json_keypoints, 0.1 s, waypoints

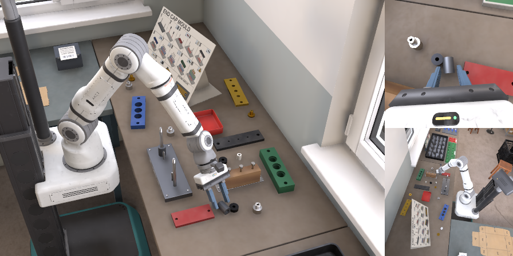R 472 -366 767, 18 -51 -84, -94 -33 0, 39. Base. Camera 69 -1370 2015, 22 73 -65, 96 -29 0
{"arm": {"points": [451.0, -304.5, 868.5, 500.3, -355.9, 767.5, 444.6, -375.2, 767.4]}, "base": [0.0, 0.0, 0.000]}

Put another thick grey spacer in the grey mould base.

{"arm": {"points": [450.9, -304.3, 860.2, 500.4, -355.8, 759.3, 444.7, -375.2, 759.2]}, "base": [0.1, 0.0, 0.000]}
